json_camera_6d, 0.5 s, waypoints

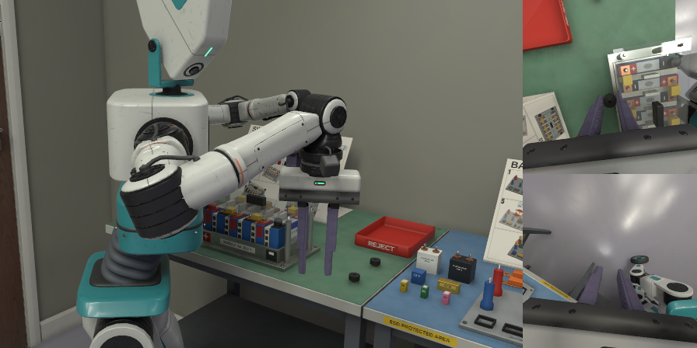R 91 156 927, -2 97 24, -100 -5 9, 32. L 94 48 1568, -4 97 24, -59 17 -79, 27. Base. Camera 1399, 3 -97 -24
{"right": {"position": [0.091, 0.156, 0.927], "rotation": [-0.094, 0.238, -0.967, -0.995, -0.046, 0.085], "gripper": 0.032}, "left": {"position": [0.094, 0.048, 1.568], "rotation": [0.803, 0.172, -0.570, -0.594, 0.175, -0.785], "gripper": 0.027}, "base": [0.000, 0.000, 0.000]}

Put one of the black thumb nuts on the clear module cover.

{"right": {"position": [0.091, 0.157, 0.927], "rotation": [-0.093, 0.240, -0.966, -0.995, -0.046, 0.084], "gripper": 0.032}, "left": {"position": [0.137, 0.043, 1.482], "rotation": [0.816, 0.160, -0.555, -0.577, 0.181, -0.796], "gripper": 0.000}, "base": [0.000, 0.000, 0.000]}
